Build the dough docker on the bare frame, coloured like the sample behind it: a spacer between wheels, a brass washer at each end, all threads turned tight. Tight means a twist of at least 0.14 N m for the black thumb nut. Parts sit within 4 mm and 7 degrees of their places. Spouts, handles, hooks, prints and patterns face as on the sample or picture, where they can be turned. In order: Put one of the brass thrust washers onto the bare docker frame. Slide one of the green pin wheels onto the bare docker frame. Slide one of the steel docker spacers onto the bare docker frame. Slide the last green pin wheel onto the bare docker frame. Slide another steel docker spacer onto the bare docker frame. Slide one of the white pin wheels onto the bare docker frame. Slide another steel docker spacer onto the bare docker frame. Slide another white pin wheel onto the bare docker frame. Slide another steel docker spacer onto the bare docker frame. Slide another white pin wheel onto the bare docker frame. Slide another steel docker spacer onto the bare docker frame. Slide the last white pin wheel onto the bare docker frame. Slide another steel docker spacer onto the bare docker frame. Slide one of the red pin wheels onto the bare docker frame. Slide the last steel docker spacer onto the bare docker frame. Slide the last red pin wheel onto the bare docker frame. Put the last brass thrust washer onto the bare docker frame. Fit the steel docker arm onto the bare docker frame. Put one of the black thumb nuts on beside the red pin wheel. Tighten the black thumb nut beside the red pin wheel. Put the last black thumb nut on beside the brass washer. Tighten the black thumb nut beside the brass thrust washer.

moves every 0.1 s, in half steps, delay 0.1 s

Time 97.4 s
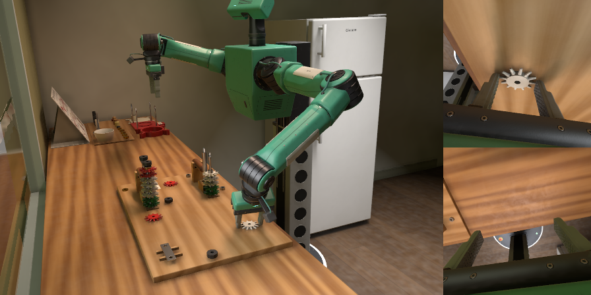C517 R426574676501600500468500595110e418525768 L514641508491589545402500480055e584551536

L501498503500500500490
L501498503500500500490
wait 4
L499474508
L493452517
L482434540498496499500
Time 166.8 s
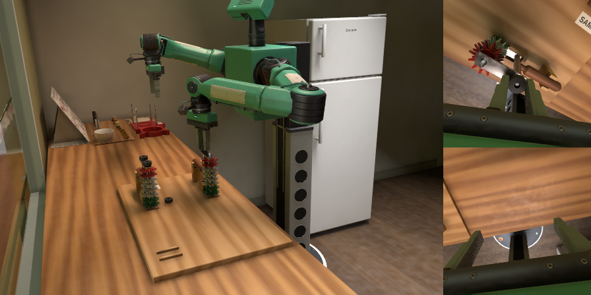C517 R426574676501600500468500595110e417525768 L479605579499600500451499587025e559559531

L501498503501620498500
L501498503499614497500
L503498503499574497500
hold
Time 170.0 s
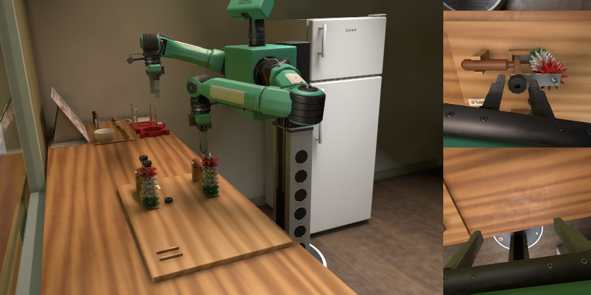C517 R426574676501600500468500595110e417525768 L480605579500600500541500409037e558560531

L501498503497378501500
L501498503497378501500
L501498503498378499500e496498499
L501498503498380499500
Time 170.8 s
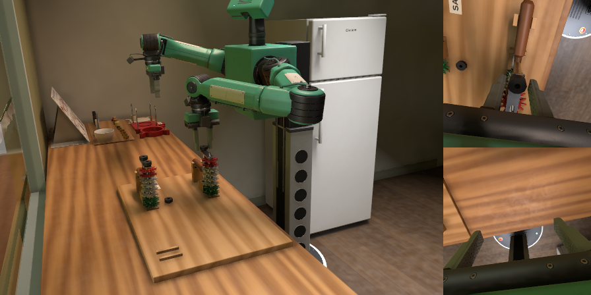C517 R426574676501600500468500595110e417525768 L479605579500600500586500552026e558560531

L501498503500496500500
hold
hold
hold
L501498503500548500500
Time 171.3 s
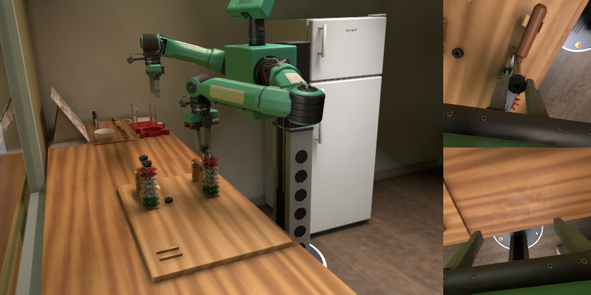C517 R426574676501600500468500595110e417525768 L479605579500600500583500556025e558560531

L501498503502596501500
L501498503503620499500e496494499
L503498503503620499500
L503498503503622499500
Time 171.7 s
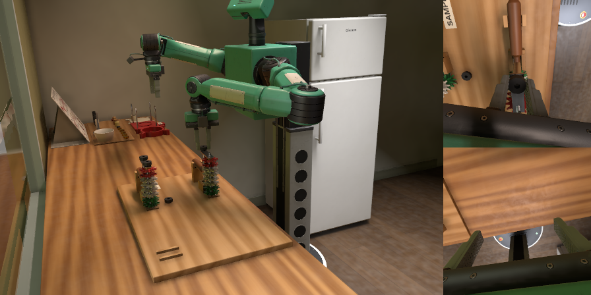C517 R426574676501600500468500595110e417525768 L479605579500600500600500494025e558559531

L503498503503622499500
L503498503501622498500
L501498503501620498500
L501498503501620498500
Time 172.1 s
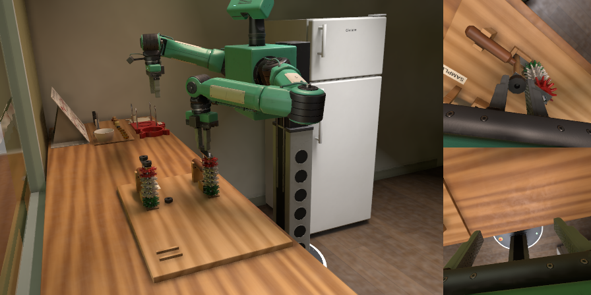C517 R426574676501600500468500595110e417525768 L479605579500600500560500420025e558560531

L501498503501622498500
L503498503501622498500
L503498503501622498500e496498499
L501498503501622498500
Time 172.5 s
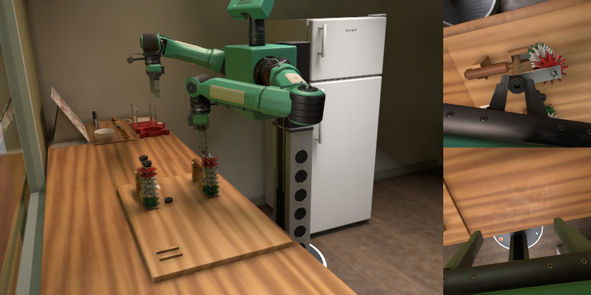C517 R426574676501600500468500595110e417525768 L480605579500600500477500403025e558560531

L501498503501622498500
L501498503503620499500
L501498503502620501500
L501498503502622501500
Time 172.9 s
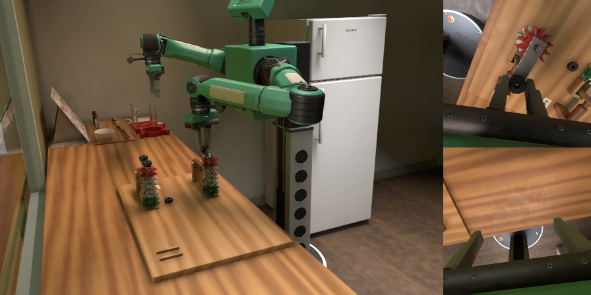C517 R426574676501600500468500595110e417525768 L479605579500600500411500454025e558560531

L503498503503622499500e498498499
L500498504503622499500
L502498505503622499500
L503498503501622498500
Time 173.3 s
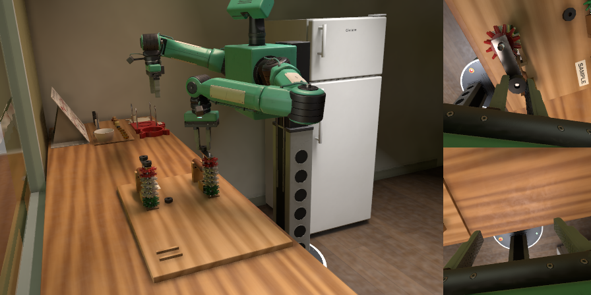C517 R426574676501600500468500595110e417525768 L479605579499600500408500539025e558560531

L503498503501620498500
L503498503501620496500e492498499
L501498503501622496500
L501498503501622498500
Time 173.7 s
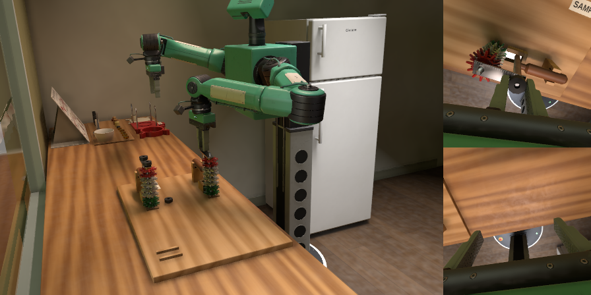C517 R426574676501600500468500595110e417525768 L479605579499600500470500595025e558559531

L501498503501614498500
L503498503500572500500
L503498503500528500500
hold
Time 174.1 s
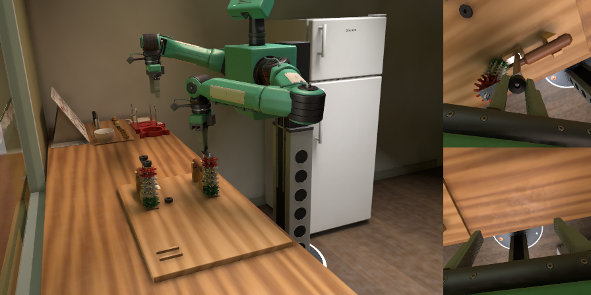C517 R426574676501600500468500595110e417525768 L480606579499600500533500594025e559560531

L501498503
L501498503499500497512
hold
hold
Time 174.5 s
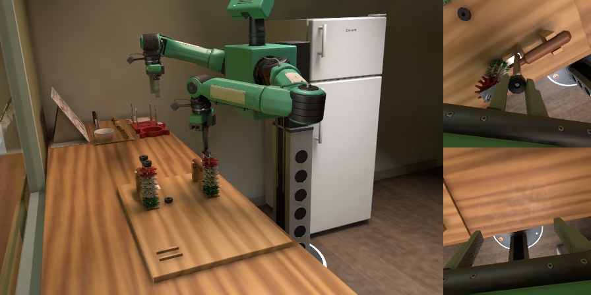C517 R426574676501600500468500595110e417525768 L480606579500600500534500594025e558560531

hold
hold
hold
L501498503500492500500
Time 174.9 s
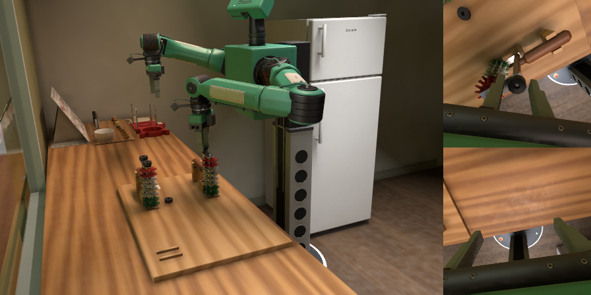C517 R426574676501600500468500595110e417525768 L480606579500600500534500594037e558560531

L501498503499452502500
L501498503497408501500
L501498503497384501500e496494499
L501498503498380499500
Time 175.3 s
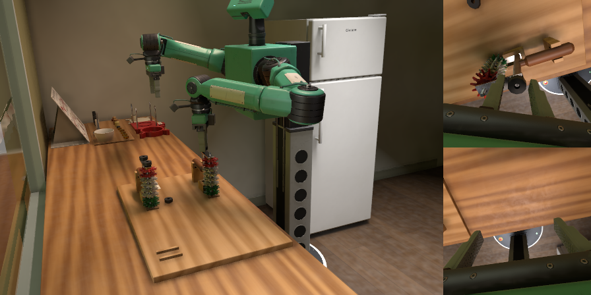C517 R426574676501600500468500595110e417525768 L480606579500600500491500600037e558560531

L501496503497378501500
L501498503497378501500
L501498503497378501500
L501498503499380502500
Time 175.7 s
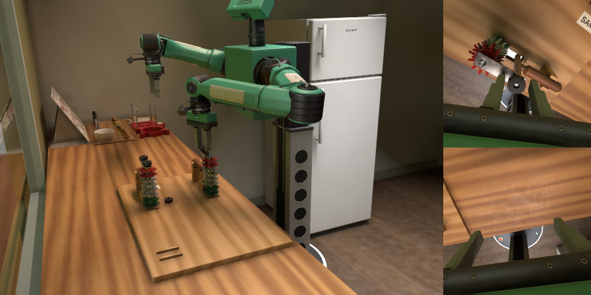C517 R426574676501600500468500595110e418525768 L479606579500600500418500557037e558560531

L501498503499380502500
L501498503497378501500
L501498503498378499500
L501498503498380499500e496494499
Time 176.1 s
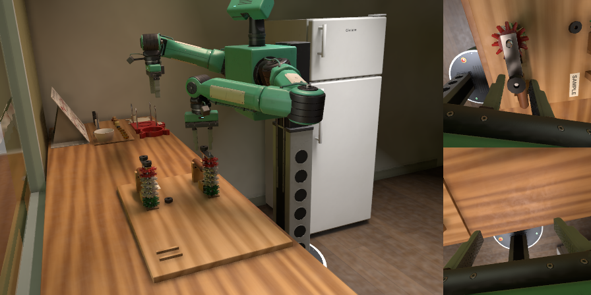C517 R426574676501600500468500595110e418525768 L479606579500600500403500474037e558560531

L501498503497380501500
L501498503497378501500
L503498503497378501500
L501498503497378501500
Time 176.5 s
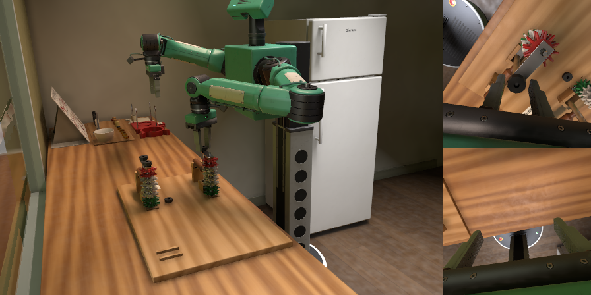C517 R426574676501600500468500595110e417525768 L479606579500600500457500410037e558560531

L501498503497380501500
L501498503497380501500
L501498503497378501500
L501498503497378501500
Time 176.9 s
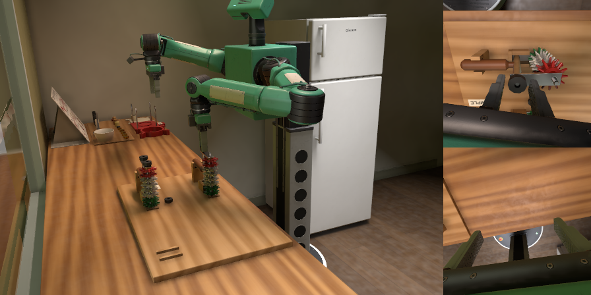C517 R426574676501600500468500595110e417525768 L479606579500600500541500409037e558560531

L503498503498378499500
L503498503498380499500e496494499
L501498503497380501500
L501496503497378501500
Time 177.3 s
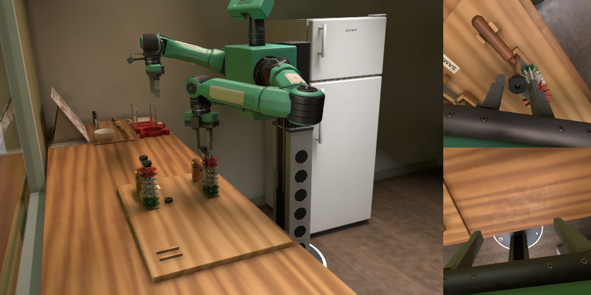C517 R426574676501600500468500595110e417525768 L480606579500600500596500472037e558560531

L501498503497378501500
L501498503497386501463
L501498503500428500500
L501498503500472500500
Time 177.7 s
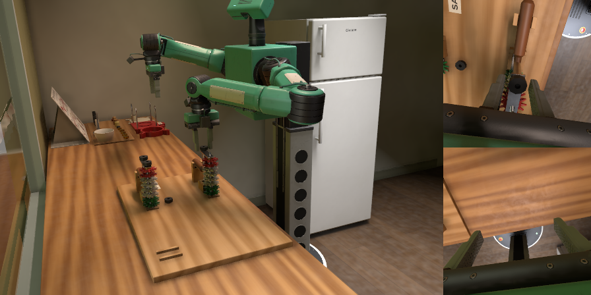C517 R426574676501600500468500595110e417525768 L480606579500600500586500552026e558560531

hold
L501498503500500500500
hold
hold
L501498503500548500500
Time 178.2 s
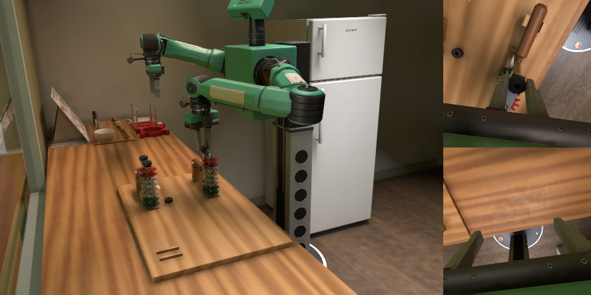C517 R426574676501600500468500595110e417525768 L479606579500600500583500556026e558560531

L501498503502596501500
L501498503503620499500
L503498503503622499500
L503498503502622501500e497498501
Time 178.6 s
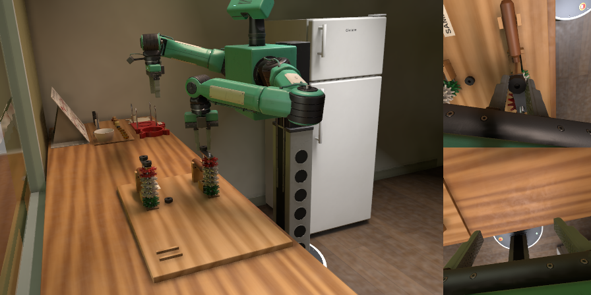C517 R426574676501600500468500595110e417525768 L479606579500600500599500483026e558561531

L503498503502620501500
L503498503501620498500
L501498503501622498500
L501498503501622498500e492494499
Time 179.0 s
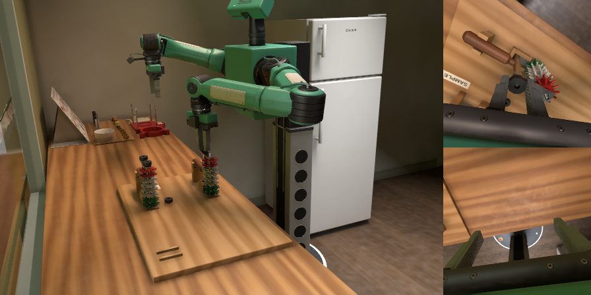C517 R426574676501600500468500595110e417525768 L479606579499600500551500414026e558560531

L501498503501622498500
L501498503501622498500
L501498503501622498500
L501498503501620498500
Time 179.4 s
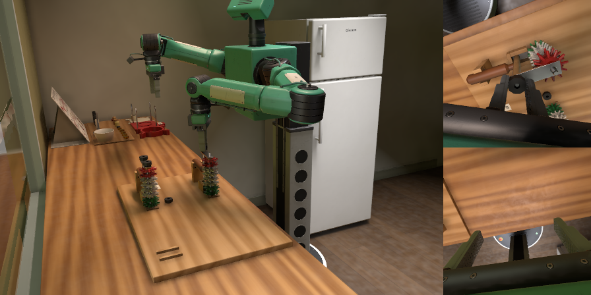C517 R426574676501600500468500595110e418525768 L479606579500600500467500406026e558560531

L501498503502622501500
L501498503502622501500
L501498503502622501500
L501498503503620499500
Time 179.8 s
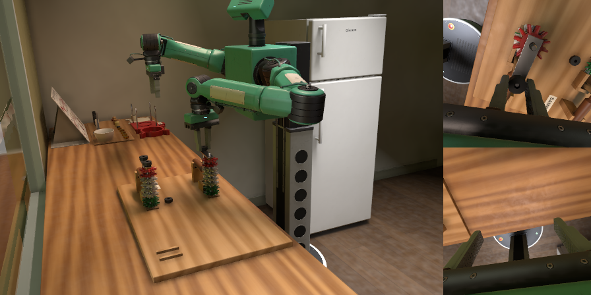C517 R426574676501600500468500595110e418525768 L479606579500600500406500465026e558560531

L503498503503620499500e496496500
L502498505501622498500
L502498505501622498500
L503498503503622499500
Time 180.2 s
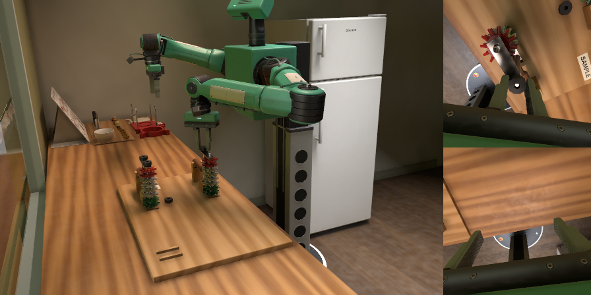C517 R426574676501600500468500595110e417525768 L479606579499600499413500549026e558560531

L501498503503622499500
L501498503501622498500
L501498503501620498500
L501498503501620498500e494498500
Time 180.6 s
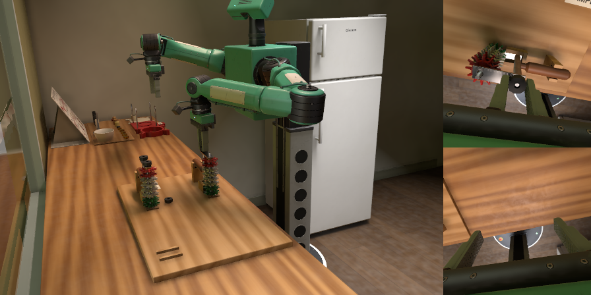C517 R426574676501600500468500595110e417525768 L479606579500600500481500598025e558560531

L503498503501614498500
L503498503501574498500
L501498503500530500500
hold
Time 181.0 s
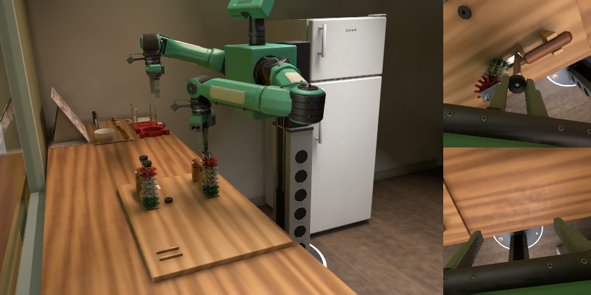C517 R426574676501600500468500595110e417525768 L480606579500600500534500594025e558560531

hold
L501498503500500500512
hold
hold
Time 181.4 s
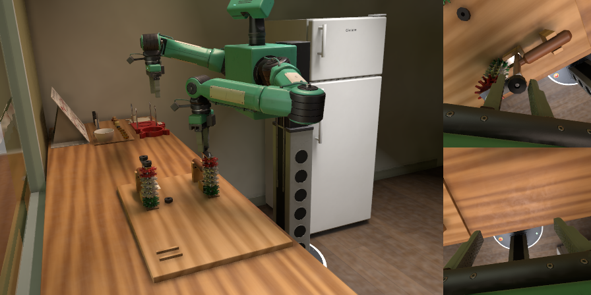C517 R426574676501600500468500595110e417525768 L479606579500600500535500594037e558560531

hold
L501498503500490500500
L501498503498450499500
L501498503497408501500
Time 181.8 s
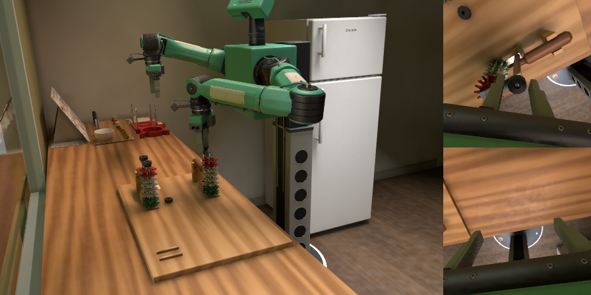C517 R426574676501600500468500595110e417525768 L479606579500600500521500598037e558560531

L501498503497386501500
L503498503497380501500
L503498503498378499500e496498499
L501498503497378501500
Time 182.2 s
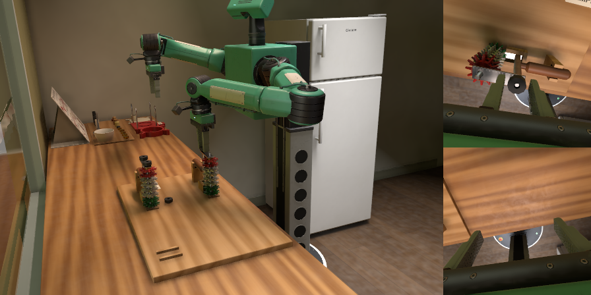C517 R426574676501600500468500595110e417525768 L480606579500600500441500581037e558560531

L499496502497378501500
L501498503499378502500
L501498503499378502500
L503498503497380501500
